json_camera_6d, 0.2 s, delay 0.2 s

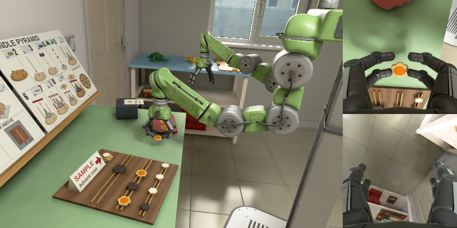R 188 -200 1544, -6 91 41, -92 11 -37, 126, tips 18 -74 147, 18 74 147, -18 74 147, -18 -74 147. L -53 96 1065, -6 91 40, 97 14 -17, 21, tips 19 21 129, 18 -16 129, -18 -22 131, -18 23 130. Base. Camera 566, 5 -91 -41
{"right": {"position": [0.188, -0.200, 1.544], "rotation": [0.384, 0.398, -0.833, -0.922, 0.111, -0.372], "gripper": 0.126, "thumb": [0.018, -0.074, 0.147], "index": [0.018, 0.074, 0.147], "middle": [-0.018, 0.074, 0.147], "ring": [-0.018, -0.074, 0.147]}, "left": {"position": [-0.053, 0.096, 1.065], "rotation": [0.214, -0.382, 0.899, 0.975, 0.139, -0.174], "gripper": 0.021, "thumb": [0.019, 0.021, 0.129], "index": [0.018, -0.016, 0.129], "middle": [-0.018, -0.022, 0.131], "ring": [-0.018, 0.023, 0.130]}, "base": [0.000, 0.000, 0.000]}

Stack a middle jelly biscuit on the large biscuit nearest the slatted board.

{"right": {"position": [0.188, -0.200, 1.544], "rotation": [0.384, 0.397, -0.834, -0.922, 0.110, -0.372], "gripper": 0.126, "thumb": [0.018, -0.074, 0.147], "index": [0.018, 0.074, 0.147], "middle": [-0.018, 0.074, 0.147], "ring": [-0.018, -0.074, 0.147]}, "left": {"position": [-0.031, 0.056, 1.162], "rotation": [0.312, -0.375, 0.873, 0.948, 0.175, -0.264], "gripper": 0.022, "thumb": [0.018, 0.021, 0.130], "index": [0.018, -0.016, 0.129], "middle": [-0.018, -0.018, 0.128], "ring": [-0.018, 0.018, 0.129]}, "base": [0.000, 0.000, 0.000]}
